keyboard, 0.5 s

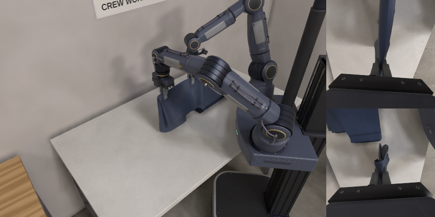R 118 707 1119, 0 100 0, 65 0 -76, 9. L -29 708 995, 0 100 0, 65 0 -76, 8. Base. Camera 983, -3 62 78, 100 5 0

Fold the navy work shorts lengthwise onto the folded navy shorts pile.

R> x4 L> r1 x4
